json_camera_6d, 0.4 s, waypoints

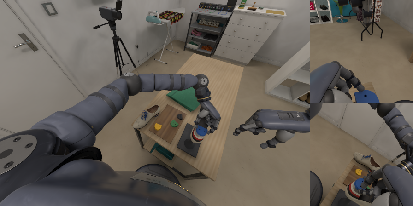R 318 120 344, -10 72 69, -86 -41 30, 44, tips 15 6 125, 15 87 126, 6 44 74, -10 40 66, -22 39 60. L 232 125 490, -29 90 33, -86 -40 32, 29, tips 16 -14 125, 15 -71 126, 6 -45 63, -10 -43 56, -22 -42 51. Camera 727, 0 -61 -79
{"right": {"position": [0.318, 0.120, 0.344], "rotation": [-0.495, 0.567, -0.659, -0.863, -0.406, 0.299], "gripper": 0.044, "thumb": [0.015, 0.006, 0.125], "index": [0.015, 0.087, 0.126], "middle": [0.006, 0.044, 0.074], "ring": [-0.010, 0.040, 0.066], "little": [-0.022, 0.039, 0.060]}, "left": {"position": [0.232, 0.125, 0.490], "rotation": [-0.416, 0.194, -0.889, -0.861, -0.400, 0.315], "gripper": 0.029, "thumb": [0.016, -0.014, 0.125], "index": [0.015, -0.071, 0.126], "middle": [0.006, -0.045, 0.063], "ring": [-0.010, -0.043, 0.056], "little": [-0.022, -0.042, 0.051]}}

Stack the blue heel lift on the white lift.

{"right": {"position": [0.317, 0.120, 0.343], "rotation": [-0.503, 0.566, -0.653, -0.859, -0.407, 0.309], "gripper": 0.044, "thumb": [0.015, 0.006, 0.125], "index": [0.015, 0.087, 0.126], "middle": [0.006, 0.044, 0.074], "ring": [-0.010, 0.040, 0.066], "little": [-0.021, 0.039, 0.060]}, "left": {"position": [0.231, 0.128, 0.495], "rotation": [-0.417, 0.195, -0.888, -0.857, -0.412, 0.311], "gripper": 0.014, "thumb": [0.017, -0.022, 0.123], "index": [0.016, -0.063, 0.124], "middle": [0.006, -0.045, 0.064], "ring": [-0.011, -0.043, 0.056], "little": [-0.021, -0.041, 0.052]}}
